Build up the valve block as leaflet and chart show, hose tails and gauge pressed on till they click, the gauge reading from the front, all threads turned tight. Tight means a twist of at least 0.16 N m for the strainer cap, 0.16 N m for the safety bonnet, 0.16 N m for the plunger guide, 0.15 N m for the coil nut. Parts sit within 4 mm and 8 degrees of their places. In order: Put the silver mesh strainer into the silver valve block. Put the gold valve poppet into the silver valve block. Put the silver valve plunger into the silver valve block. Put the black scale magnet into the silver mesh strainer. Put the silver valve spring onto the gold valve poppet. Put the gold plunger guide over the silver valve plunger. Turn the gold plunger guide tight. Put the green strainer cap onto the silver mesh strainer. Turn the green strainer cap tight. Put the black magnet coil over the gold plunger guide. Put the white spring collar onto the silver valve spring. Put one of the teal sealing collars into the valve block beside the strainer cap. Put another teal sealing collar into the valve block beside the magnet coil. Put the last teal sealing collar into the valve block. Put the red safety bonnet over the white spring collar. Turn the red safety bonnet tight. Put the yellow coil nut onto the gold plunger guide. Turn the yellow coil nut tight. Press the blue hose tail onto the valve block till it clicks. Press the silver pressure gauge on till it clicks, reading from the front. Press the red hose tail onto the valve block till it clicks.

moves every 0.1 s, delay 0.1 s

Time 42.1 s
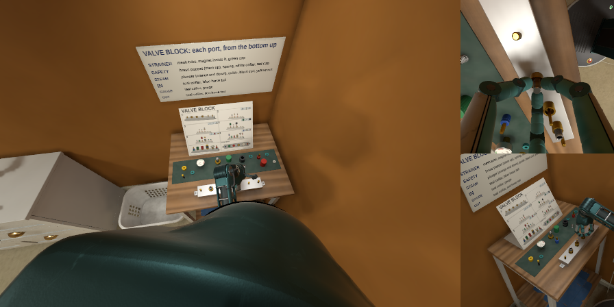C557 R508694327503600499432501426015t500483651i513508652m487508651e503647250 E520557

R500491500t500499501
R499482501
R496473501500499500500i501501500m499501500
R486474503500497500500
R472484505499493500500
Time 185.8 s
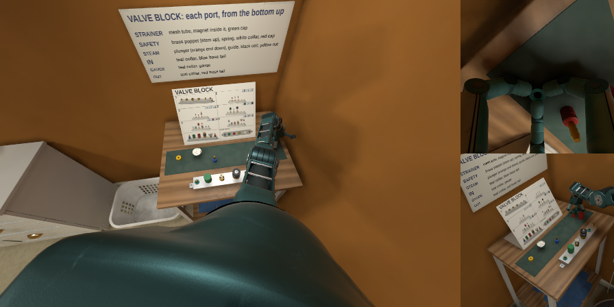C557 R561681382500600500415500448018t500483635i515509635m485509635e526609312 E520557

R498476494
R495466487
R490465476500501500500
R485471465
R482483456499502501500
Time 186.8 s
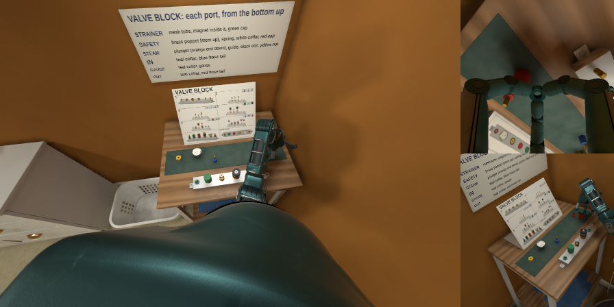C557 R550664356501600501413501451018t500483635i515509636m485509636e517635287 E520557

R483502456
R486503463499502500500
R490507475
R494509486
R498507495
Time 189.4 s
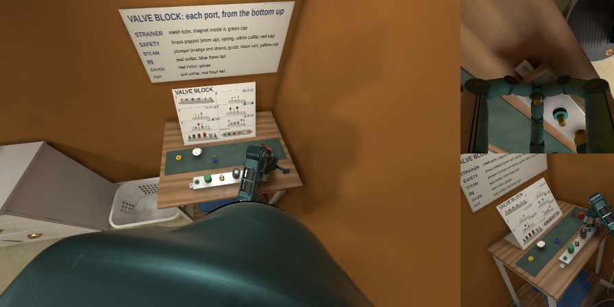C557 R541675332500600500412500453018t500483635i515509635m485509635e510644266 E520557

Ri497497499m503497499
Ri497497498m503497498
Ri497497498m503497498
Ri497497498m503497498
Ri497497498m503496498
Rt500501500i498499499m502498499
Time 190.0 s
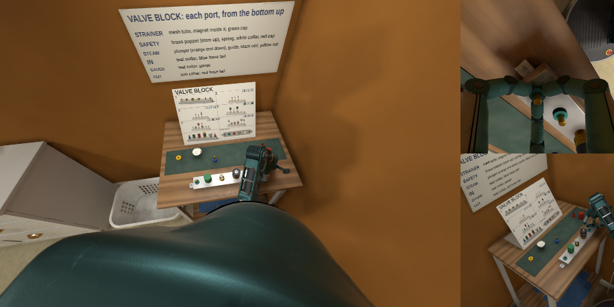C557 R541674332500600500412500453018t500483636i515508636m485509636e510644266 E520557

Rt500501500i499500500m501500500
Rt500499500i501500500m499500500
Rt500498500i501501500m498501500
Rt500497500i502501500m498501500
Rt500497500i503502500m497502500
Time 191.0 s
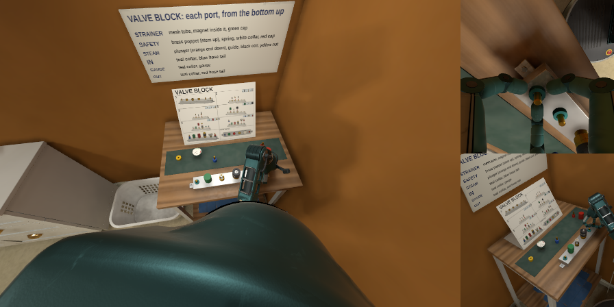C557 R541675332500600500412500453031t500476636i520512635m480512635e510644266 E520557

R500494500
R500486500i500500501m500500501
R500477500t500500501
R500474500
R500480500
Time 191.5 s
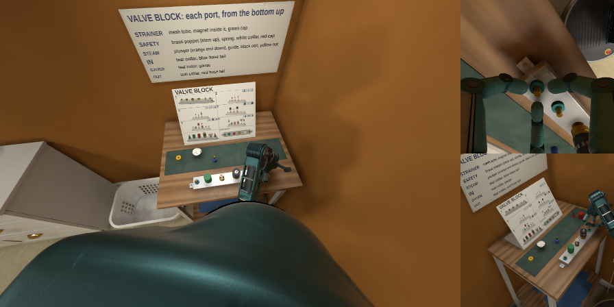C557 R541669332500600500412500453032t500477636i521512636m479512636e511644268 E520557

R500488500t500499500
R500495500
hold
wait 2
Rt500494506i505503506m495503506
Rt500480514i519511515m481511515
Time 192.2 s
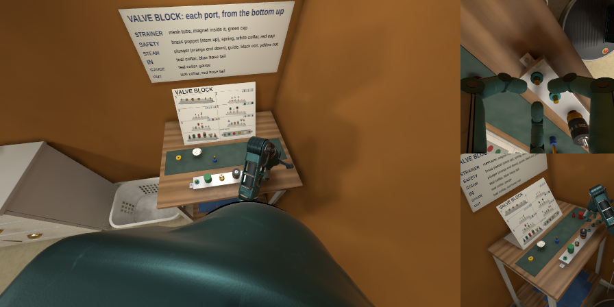C557 R541663332500600500412500453032t500476636i521512636m479512636e511643271 E520557

Rt500459517i533519517m467519517
Rt500451510i541523510m459523510
Rt500463502i534520502m466520502
Rt500479498
Ri509505498
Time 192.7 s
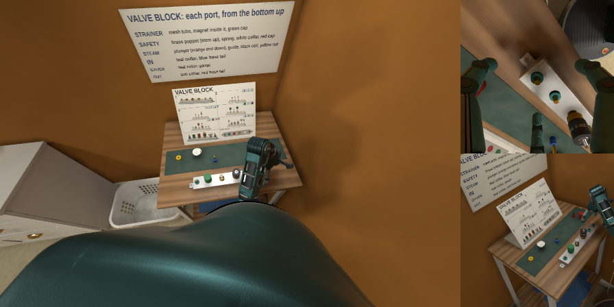C557 R541663332500600500412500453133t500424654i564537655m436537654e511643271 E520557

hold
Rt500504500i499499500m501499500
R500497501t500513500i494496500m506496500
R501494502t500514500i490494500m510494500
R502495506i491495499m509495499
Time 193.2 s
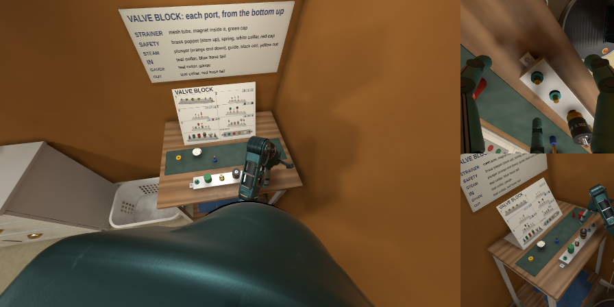C557 R541663332500600500412500453139t500425653i568539653m432539653e512643271 E520557

R503498509t500505499i491495499m508495499
R504500513t500504499i491495499m509495499
R505500515500499500500t500504500i490494500m510494500
R506500516t500506500i489494500m511494500
R506500516t500507500i489494500m511494500
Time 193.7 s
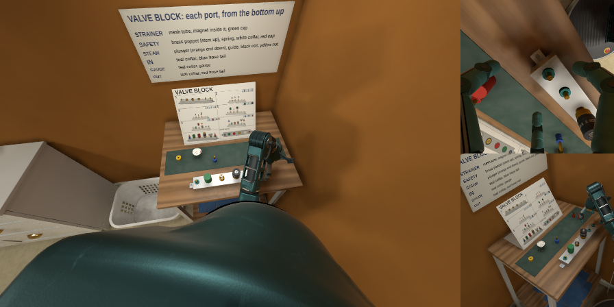C557 R542662337500600500412500453112t500434652i555532652m445532652e513641276 E520557

R505500516t500508500i489494500m510494500
R505500516501499500500t500508500i489494500m510494500
R505500515t500508500i490494500m510494500
R506500515500499500500t500508500i490494500m510494500
R506500516t500509500i490494500m510494500
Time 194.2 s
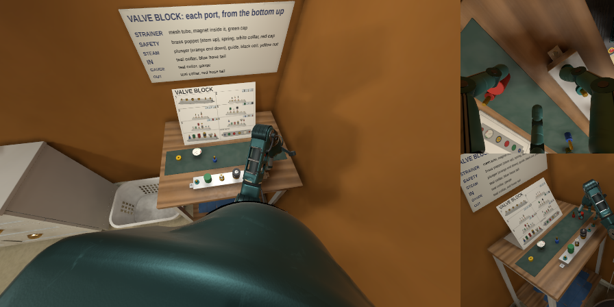C557 R546662346500600500412500452077t500447652i537522652m462522652e515638282 E520557

R506499516t500512500i491495500m509495500
R505499515t500512500i496498500m504497500
R505500515501499500500t500512500i497498500m504498500
R505500516t500501500
R506500516t500503499i492496498m508496498
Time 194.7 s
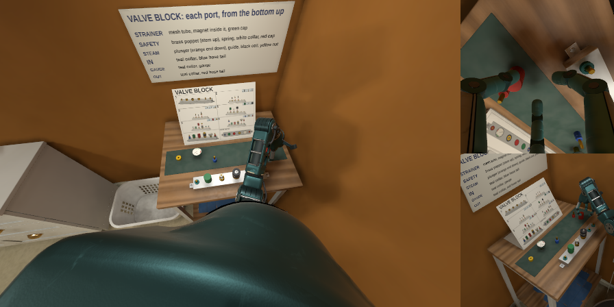C557 R549662354500600500413500451051t500464652i528516652m472516652e517634288 E520557

R506499516500499500500t500504500i499500500m501500500
R505500515t500505500
R505500514t500504500
R504500512t500502500
R503500508
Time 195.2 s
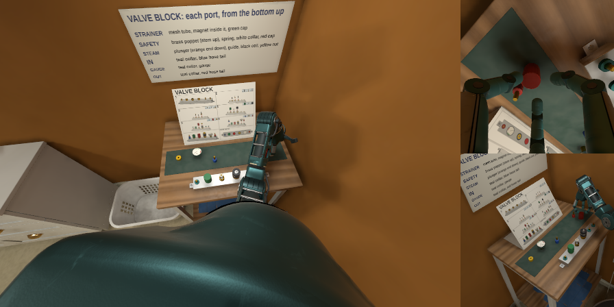C557 R551662361500600499414499450046t500467652i526515652m474515652e519629294 E520557

R502501505
hold
hold
hold
R499503499
R499507500
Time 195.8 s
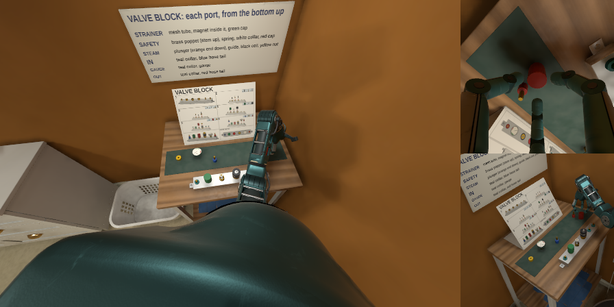C557 R552662364500600500414500450045t500469652i527515652m473515652e520628296 E520557

R500513500
R500516500t500502500i498499500m502499500
R500514500t500504500i496498500m504498500
R500509500t500504500
R500505500500499500500t500504500i496498500m504498500
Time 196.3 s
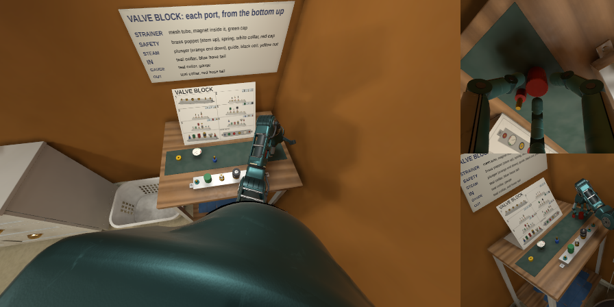C557 R552668364500600500414500450040t500471652i525514652m476514652e519629294 E520557

R500502500500498500500t500504500i496498500m504498500
Rt500504500i496498500m504498500
Rt500504500i496498500m504498500
Rt500501500i499499500m501499500
Rt500505498i494496497m507496497
R500499500t500509496i489494494m512493494
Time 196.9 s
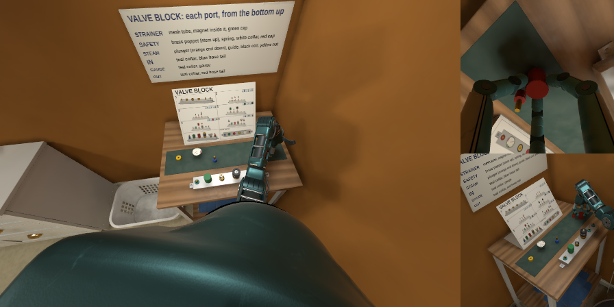C557 R552669364500600500414500448032t500475653i521512653m479512653e519629294 E520557

R500496500t500511495i486492493m514492493e500497499
R500489500e500490499
R500482500e500482499
R500475500e500478500
R500472500e500477501
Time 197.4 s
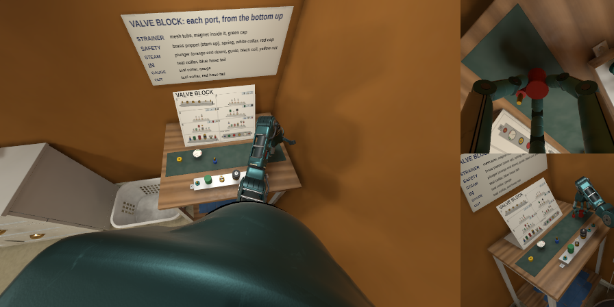C557 R552669364500600500414500448029t500476652i520511652m480511652e519629294 E520557

R500474500e500478500
R500478500e500479500
R500481500e500480499
R500480500e500480499
R500480500e500480499
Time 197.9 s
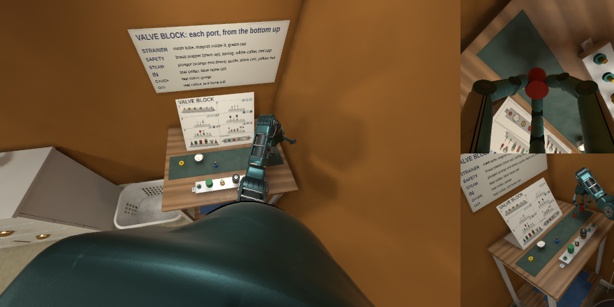C557 R552667364500600500414500448029t500476652i520511652m480511652e519629294 E520557

R500480500e500480499
R500480500e500480499
R500480500e500480499
R500483500e499480498
R500490500e499484498
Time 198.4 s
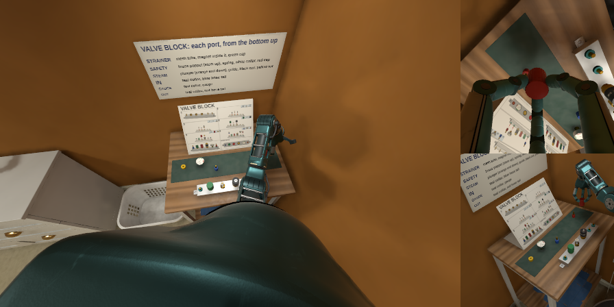C557 R552667364500600500414500448029t500476652i520511652m480511652e519629294 E520557

hold
hold
hold
hold
hold
R496498497500498500500
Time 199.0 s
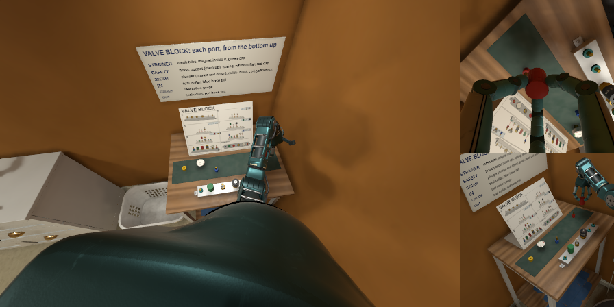C557 R552669364500600500414500448029t500476652i520511652m480511652e519629294 E520557

R490497493500495500500
R476498484500488500500
R462499475500482500500
R449500466500476500500
R441500462500472500500
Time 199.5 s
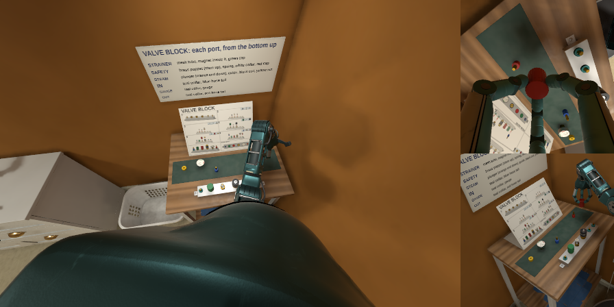C557 R543669358500600500423500436029t500476652i520511652m480511652e515635287 E520557

R438500460500471500500
R438500459499470501500
R439502460499470501500
R440506460499471501500
R445516464499474501500
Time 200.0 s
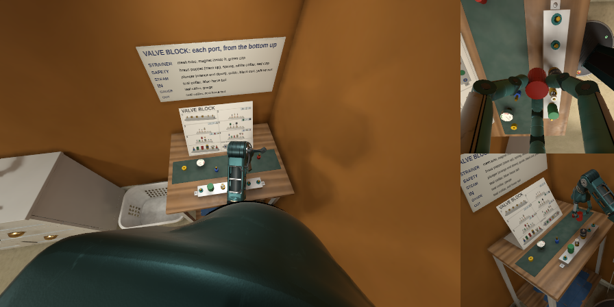C557 R515669341501600500460501408029t500476652i520511652m480511652e505645265 E520557

R452525469499477501500
R468524479499484501500
R483517489500492501500
R493509497500497501500
hold
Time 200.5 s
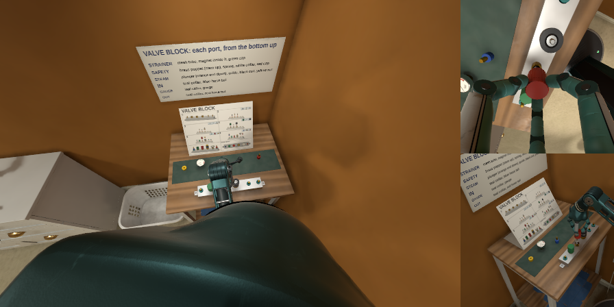C557 R492678325501600500498500400029t500476652i520511652m480511652e504647249 E520557

hold
hold
R500500500
R501502500
R501505500
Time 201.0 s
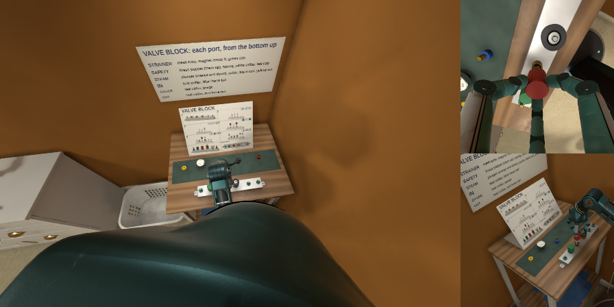C557 R491679325500600500499500400029t500476652i520511652m480511652e503647248 E520557

R501506500
R500505500
R500505500
R500505500
R500505500
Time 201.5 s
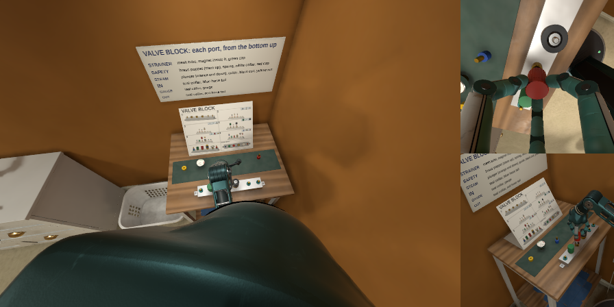C557 R491682325500600500499500400029t500476652i520511652m480511652e504648247 E520557

R500505500
R500506500
R500506500
R500505500
R500505499
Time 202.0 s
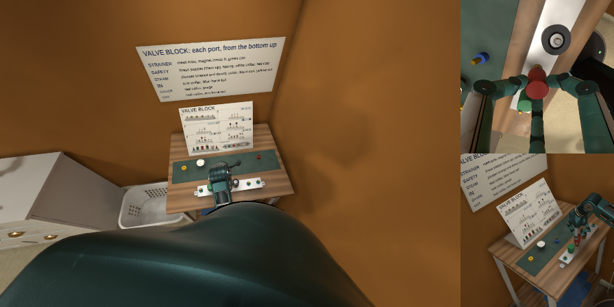C557 R491685325500600500499500400029t500476652i520511652m480511652e504648246 E520557

R500505500
R500505500
R500505500
R500505500
R500505500
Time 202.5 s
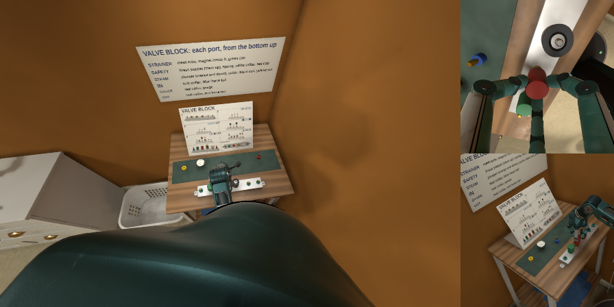C557 R491687325500600500499500400029t500476652i520511652m480511652e504648245 E520557

R500505500
hold
hold
R500502500500523500500
R500502500499546500500t500515493i482489490m519488489
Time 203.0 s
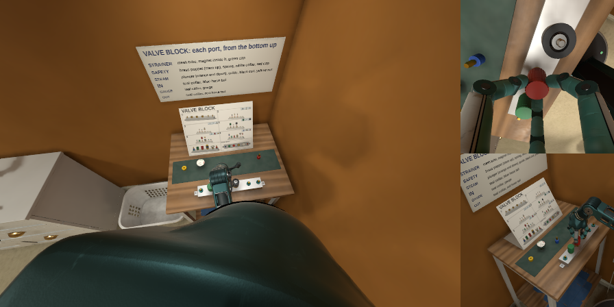C557 R491689325500600500499500400029t500476652i520511652m480511652e504648245 E520557

R500502500500559500500t500518492i478487488m523486487
R500501500500562500500t500515494i482489491m518489490
R500501500500562499500t500505498i493496497m507496497
R500501500499559499500t500499500i501500500m499500500
R500499500499539499500t500498500i501501500m499501500
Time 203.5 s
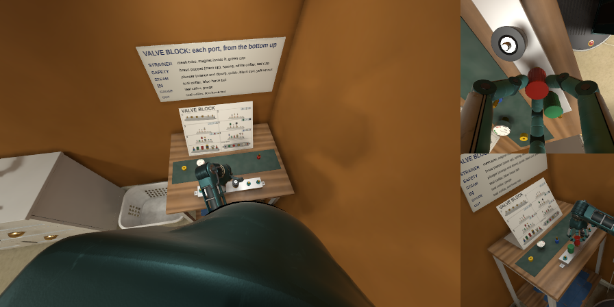C557 R491689325499600500424499435029t500477652i519511652m481511652e500647255 E520557

R500497500499514499500t500498500i502501500m498501500
R500498500500481500500t500498500i502501500m498501500
R500498500500455500500t500497500i503501500m497502500
R501499499500441500500t500498500m498501500
R501499499500438500500t500501501i499499501m501499501
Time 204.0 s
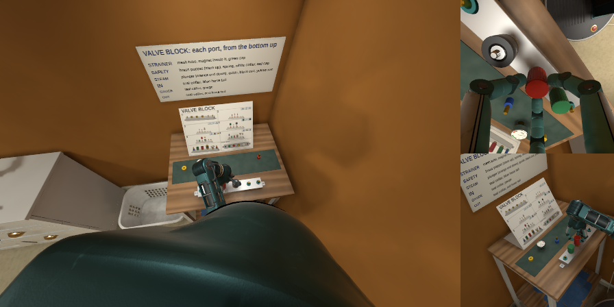C557 R491689325500600499415500447036t500473652i523513652m477513652e500647256 E520557

R501500500500438501500t500504500i497498500m503498500
R500500501501442501500t500504500i496498500m504498500
R500500501502461501500t500501500i499499500m501499500
R500500500501487500500t500507497i492495496m509495496
R500500500500520500500t500514494i482490491m517490491
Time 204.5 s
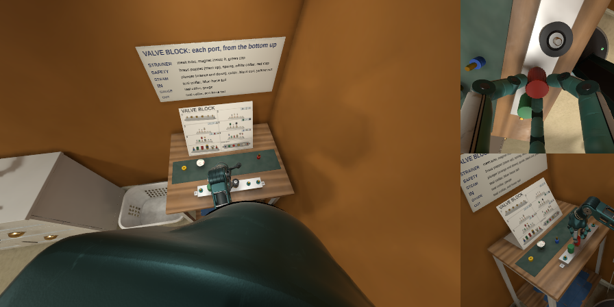C557 R491688325500600499497499400033t500475652i521512652m479512653e504648245 E520557

R500500500500545500500t500519491i477487486m524486486
R500500500501558500500i478487487m522487487
R500499500501562500500t500514494i482490491m518490491
R500499500500562500500t500505498i493496497m507496497
R500499501500559499500t500499500i501500500m499500500
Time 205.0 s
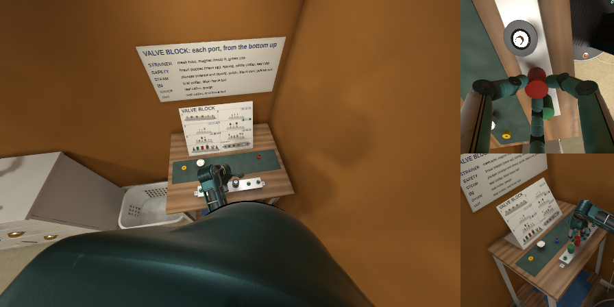C557 R491689325500600500432500427029t500476651i519511651m481511651e502647252 E520557

R500499500500539499500t500499500i501501500m499501500
R500499500499512500500t500498500i501501500m499501500
R500500500499480500500t500498500i501501500m498501500
R500500500499454500500t500497500i502501500m498501500
R501500499500442500500t500499500i502501500
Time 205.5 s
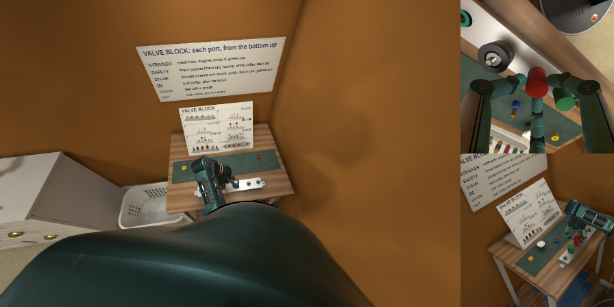C557 R491688325500600500404500470034t500474652i521512652m479512652e498646259 E520557

R501500499500439501500t500501501i499500501m501499501
R500500499500438501500t500503501i497498501m503498501
R500500500501441501500t500504500m504498500
R500499501502461501500t500501499i499499499m501499499
R500500501502487501500t500507497i492495496m509495496
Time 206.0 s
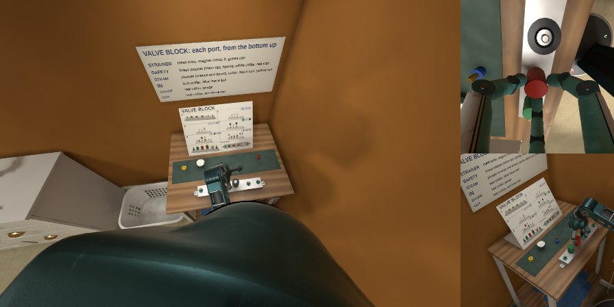C557 R491689325501600498476498403034t500473653i521512653m479512653e504648246 E520557

R500500500500520500500t500514494i483490490m518490490
R500500500500545500500t500519492i477486487m524486486
R500500500500558500500
R500500500500561500500t500514494i483490491m518489490
R500500501500562500500t500505498i493496497m507496497
